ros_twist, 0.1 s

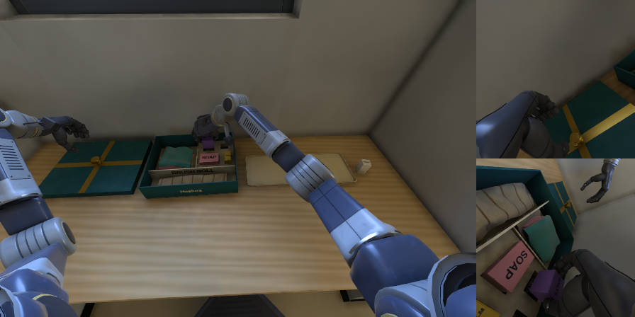R 672 94 924, 42 1 -91, -3 100 0, 40, tips 14 18 124, 23 73 125, 6 73 125, -10 43 56, -22 42 51. L 598 519 993, 13 0 -99, -99 1 -13, 50, tips 15 -14 124, 21 -79 125, 4 -79 125, -13 -79 122, -27 -82 109. Base. Camera 114 -2 1414, 67 -4 -74, -5 -100 0

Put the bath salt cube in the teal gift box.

right_twist: {linear: {x: -0.003, y: -0.006, z: -0.002}, angular: {x: 0.00, y: 0.00, z: 0.00}}
right_gripper: {position: 0.025}
right_thumb: {thumb_x: 0.000, thumb_y: 0.000, thumb_z: 0.000}
right_index: {index_x: 0.000, index_y: 0.000, index_z: 0.000}
right_middle: {middle_x: 0.000, middle_y: 0.000, middle_z: 0.000}
right_ring: {ring_x: 0.000, ring_y: 0.000, ring_z: 0.000}
right_little: {little_x: 0.000, little_y: 0.000, little_z: 0.000}
left_twist: {linear: {x: 0.000, y: 0.000, z: 0.000}, angular: {x: 0.00, y: 0.00, z: 0.00}}
left_gripper: {position: 0.050}
left_thumb: {thumb_x: 0.000, thumb_y: 0.000, thumb_z: 0.000}
left_index: {index_x: 0.000, index_y: 0.000, index_z: 0.000}
left_middle: {middle_x: 0.000, middle_y: 0.000, middle_z: 0.000}
left_ring: {ring_x: 0.000, ring_y: 0.000, ring_z: 0.000}
left_little: {little_x: 0.000, little_y: 0.000, little_z: 0.000}
cmd_vel: {linear: {x: 0.000, y: 0.000}, angular: {z: 0.00}}
